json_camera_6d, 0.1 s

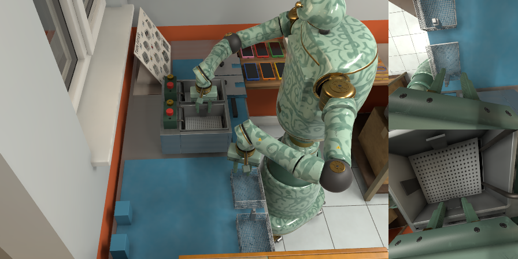R 41 -89 1536, 1 66 75, -100 4 -2, 40. L 175 151 1265, 2 66 75, -95 -21 21, 36. Base. Camera 1226, -1 -66 -75
{"right": {"position": [0.041, -0.089, 1.536], "rotation": [0.040, 0.749, -0.662, -0.999, 0.037, -0.018], "gripper": 0.040}, "left": {"position": [0.175, 0.151, 1.265], "rotation": [-0.301, 0.718, -0.627, -0.954, -0.215, 0.211], "gripper": 0.036}, "base": [0.000, 0.000, 0.000]}

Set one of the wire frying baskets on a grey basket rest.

{"right": {"position": [0.040, -0.113, 1.513], "rotation": [0.022, 0.749, -0.662, -1.000, 0.024, -0.006], "gripper": 0.040}, "left": {"position": [0.192, 0.201, 1.241], "rotation": [-0.156, 0.742, -0.652, -0.988, -0.112, 0.110], "gripper": 0.036}, "base": [0.000, 0.000, 0.000]}
